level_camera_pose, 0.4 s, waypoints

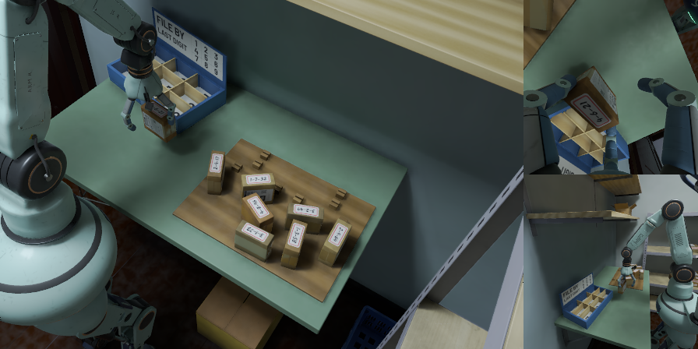R -235 889 901, 1 100 -1, -98 1 20, 98, tips 0 -62 146, 45 26 146, -49 29 146. Base. Camera 1047, 6 78 63, 100 -8 0
R441722475501600499402501520098t500500500i500500500m500500500 B500500500

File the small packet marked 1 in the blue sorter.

R434722500500600500402500521094t500503500m502498500
